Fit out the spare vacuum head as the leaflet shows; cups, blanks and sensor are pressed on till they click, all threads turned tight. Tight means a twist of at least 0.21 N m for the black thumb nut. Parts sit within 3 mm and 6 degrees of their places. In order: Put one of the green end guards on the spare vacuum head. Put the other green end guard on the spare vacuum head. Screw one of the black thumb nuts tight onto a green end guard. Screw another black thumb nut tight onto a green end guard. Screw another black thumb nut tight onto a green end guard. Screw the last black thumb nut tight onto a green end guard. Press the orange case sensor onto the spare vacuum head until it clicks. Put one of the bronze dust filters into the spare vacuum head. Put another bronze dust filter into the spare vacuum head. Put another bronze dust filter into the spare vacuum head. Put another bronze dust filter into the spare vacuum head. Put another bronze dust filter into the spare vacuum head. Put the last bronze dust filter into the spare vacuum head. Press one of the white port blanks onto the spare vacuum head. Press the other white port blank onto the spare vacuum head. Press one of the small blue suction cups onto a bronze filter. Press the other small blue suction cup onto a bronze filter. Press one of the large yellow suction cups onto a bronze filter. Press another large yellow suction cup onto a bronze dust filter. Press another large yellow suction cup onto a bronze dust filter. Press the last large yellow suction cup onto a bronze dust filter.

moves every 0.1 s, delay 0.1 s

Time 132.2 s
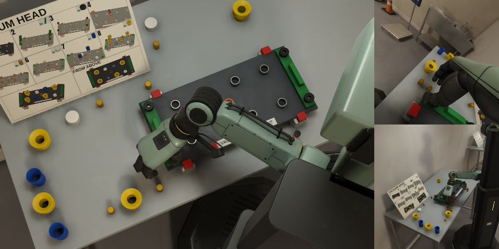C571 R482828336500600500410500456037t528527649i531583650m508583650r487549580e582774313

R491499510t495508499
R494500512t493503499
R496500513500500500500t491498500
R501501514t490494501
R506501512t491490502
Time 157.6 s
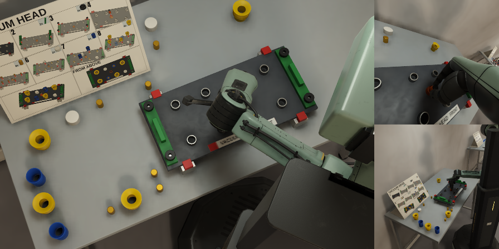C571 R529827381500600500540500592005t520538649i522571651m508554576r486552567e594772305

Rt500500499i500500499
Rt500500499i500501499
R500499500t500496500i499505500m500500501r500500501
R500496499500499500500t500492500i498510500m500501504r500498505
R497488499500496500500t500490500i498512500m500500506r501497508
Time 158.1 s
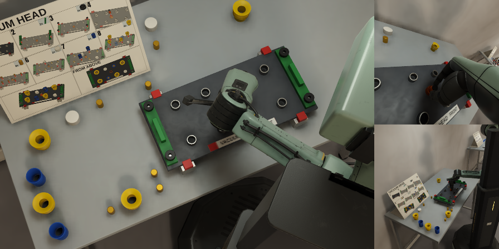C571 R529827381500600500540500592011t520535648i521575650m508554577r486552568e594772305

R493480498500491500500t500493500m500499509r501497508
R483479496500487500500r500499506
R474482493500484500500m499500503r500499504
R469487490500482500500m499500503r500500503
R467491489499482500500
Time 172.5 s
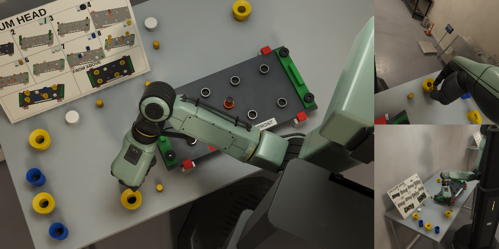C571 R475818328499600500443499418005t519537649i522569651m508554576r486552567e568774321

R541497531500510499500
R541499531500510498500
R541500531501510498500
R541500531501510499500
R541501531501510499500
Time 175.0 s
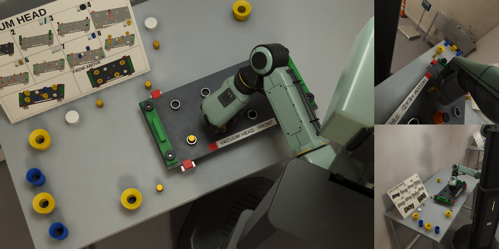C571 R523829363500600500415500448005t520537648i522569651m508554576r486552567e579773304

hold
hold
Rt502509498i502490497
R500501500t500503499i500497499
Rt500499500i500501500
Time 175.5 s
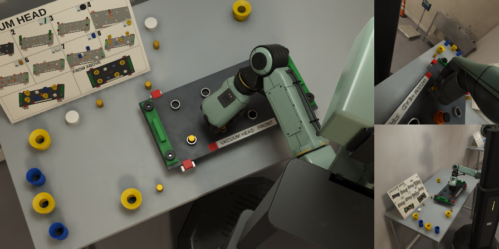C571 R523829363500600501415500448006t520537648i522569651m508554576r486552567e579773304

hold
Ri500501500
Rt500499500
R500500500t500497500i499503500
R500497500t500493500i498509499m500498503r500498503
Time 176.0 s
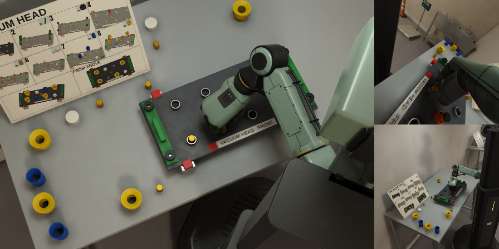C571 R523830363500600500415500448009t520535648i522571651m508554576r486552567e579773304

R499488498500502500500t500490500i498514499m500499504r500497507
R495480495500504500500t500491500i499512499m500499509r500497508
R486477487500507500500t500495500i499507500m500501506r500499507
R477479478500509500500t500499500m500500504r500500505
R472485472500509500500t500502500m500500503
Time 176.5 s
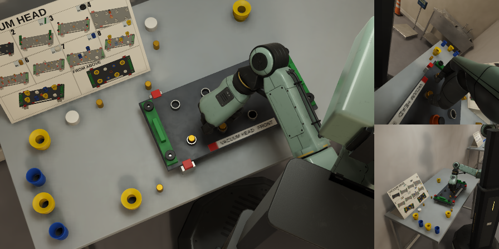C571 R518821359501600501411501455027t519524648i520586650m508553584r487549577e583773301

R470492470499509501500r500500502
R470497471499509501500i500499500m500500503
R471500472500509501500m499500503
R472502473500508502500
R473505473500508502500m500500502
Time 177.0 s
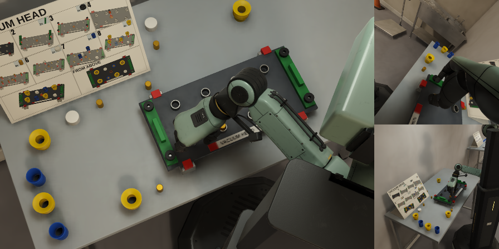C571 R502818344502600501404502471024t520526648i520586650m508552588r487549579e594771302

R473507473500509501500
R472510474499509501500
R472516474499509502500
R474522475500509502500
R480527480500508501500
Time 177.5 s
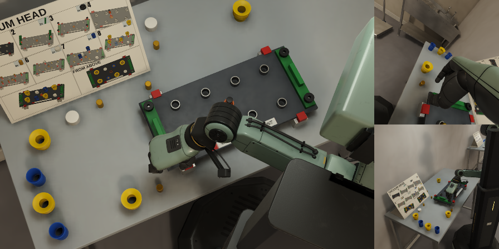C571 R487824330501600500401501487024t520526648i520586650m508552590r487549579e596772311

R487529487500507501500
R493525494500506501500
R498518498500504501500
R500509499
hold
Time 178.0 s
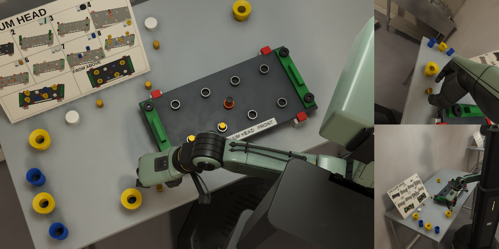C571 R482836325501600500400501498024t520526648i520586650m508552590r487549579e596772314

hold
R500505500
R500509500t500503500i500496500
R501511500t500504500
R501510500i501495500
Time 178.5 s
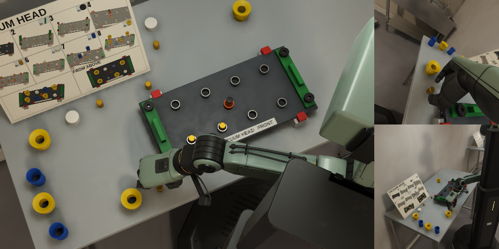C571 R482839325501600500400501498022t520527648i520584650m508552590r487549579e595772314

R500508500t500503500i501495500
R500506500t500503500
Rt500503500i500496500
R500501500t500503500i500496500
Rt500503500i500496500
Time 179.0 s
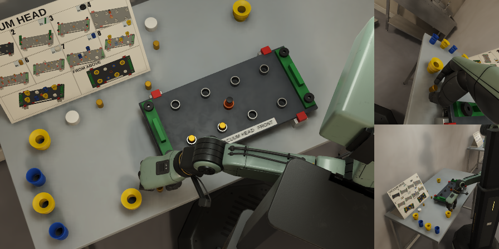C571 R482842325500600500400500498014t520532648i521578650m508552590r487549579e595772314

R500500500t499503500i500495500
Rt500504500i501495500
Rt500504500i501495500
Rt500504500i501495500
Rt500501500i500498500
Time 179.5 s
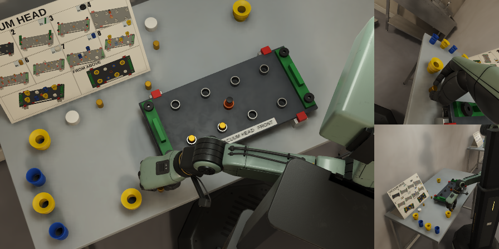C571 R482842325500600500400500498006t520536649i522571650m508552590r487549579e595772314

Rt501506498i501494497m500500498r500500498
Rt501511497i502489496m500499496r500500496
R500498500t501512497i502489496
R500488500500501500500t501512497i501489497m500500496r500500497
R501477501500503500500i501488496m500500496r500500497
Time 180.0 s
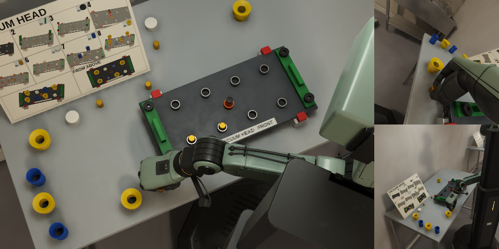C571 R482841325501600500400501498004t519538648i522570650m508552586r487549576e596772314

R506470504500509500500m500500496r500500497
R511468508500515500500m500500496r500501497
R517470514500518500500m500500496r500501497
R522476518500519500500
R526482521500519500500m500500497r500501497
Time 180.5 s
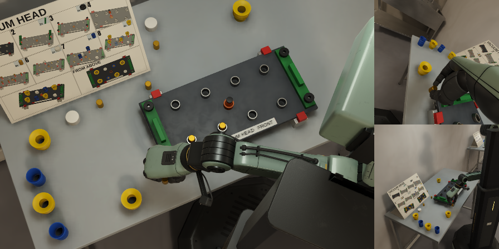C571 R488825329500600500402500522004t519538648i521570650m508552580r487550571e604770313

R528486523500518500500
R529489523501518499500m500501498r500501498
R529492524501519499500
R529494524501519499500m500502498r500501499
R530496524501518499500
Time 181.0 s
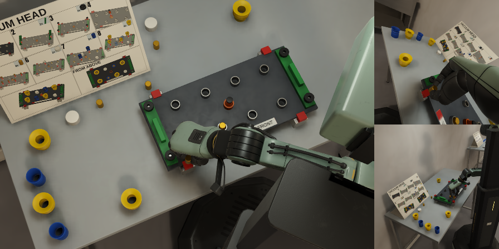C571 R503819341500600499416500555005t519538648i521570650m508553577r486551568e615765306

R531497525501518500500
R531498525501519500500
R531499524501519499500
R530499525501518499500
R530500525500518499500
